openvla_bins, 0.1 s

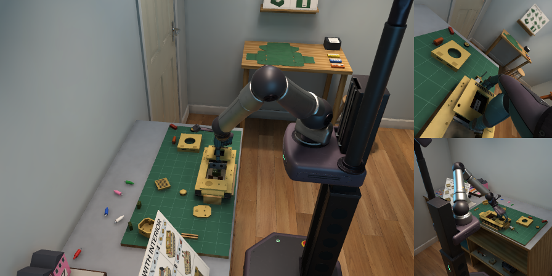R 54 58 1499, -1 82 58, 14 -57 81, 85, tips 15 -3 125, 23 96 126, 6 96 125, -10 43 56, -22 42 51. Base. Camera 1010, 0 -82 -58

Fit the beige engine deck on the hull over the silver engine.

128 129 129 128 128 128 185 128 128 128 128 128 128 128 128 128 128 128 128 128 128 128 128 128 128
